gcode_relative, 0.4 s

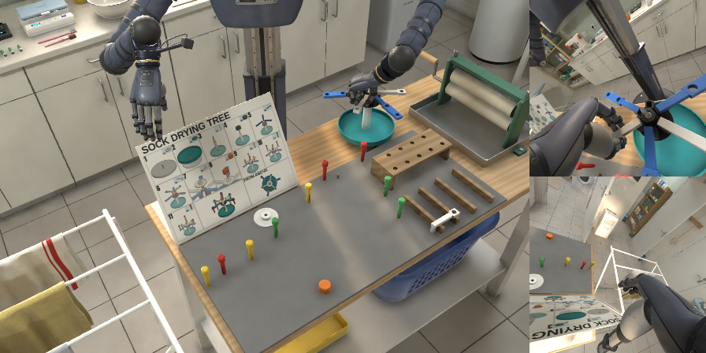R 546 -240 1194, 0 0 -100, 100 0 0, 96, tips 15 -12 123, 21 106 124, 4 106 125, -13 107 122, -28 104 102. L 274 316 1026, -2 0 -100, 47 88 -1, 10, tips 14 -33 124, 23 -58 126, 6 -58 125, -10 -43 56, -22 -41 51. Base. Camera 1545 81 1984, -71 -5 -71, -1 100 -5

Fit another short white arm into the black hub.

T2 G91 G1 X8.4 Y27.8 Z0.1 A-0.1 B-0.2 C26.4 S0.0
